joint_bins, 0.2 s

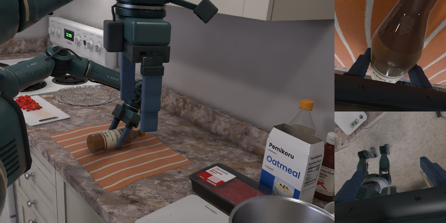R joints -7 138 44 95 -36 108 -143, 323 -264 1330, 0 0 -100, 0 -100 0, 110. L joints 101 54 -125 64 -61 97 -158, 431 434 941, -46 -15 -87, 32 -95 -1, 65. Torso joints 417. Base. Camera 203 -710 1499, 32 88 -35, 94 -32 7

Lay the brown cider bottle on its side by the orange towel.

128 128 128 128 128 128 128 255 127 128 128 127 128 127 127 204 128 128 128 128
